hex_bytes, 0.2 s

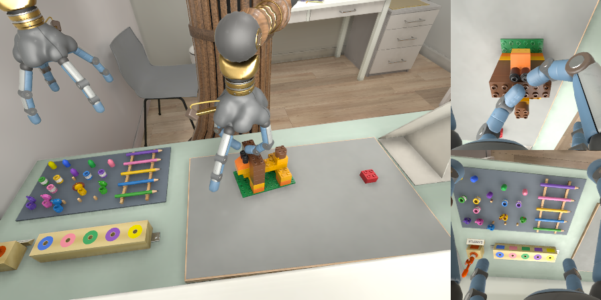R -438 326 567, 0 100 0, 83 0 -56, 195, tips 0 -110 179, 109 0 179, 0 109 179, -109 0 179. L 7 447 442, 0 100 0, -87 0 50, 12, tips 0 16 163, 140 0 162, 0 -15 163, -137 0 165. Base. Camera 595, -6 71 70, 100 9 0

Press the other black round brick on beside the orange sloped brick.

800800800800800800000800800800800800800800800800800800800800800800800800800F8A8007CF7F28138007F38008338007CA8007C4800800800
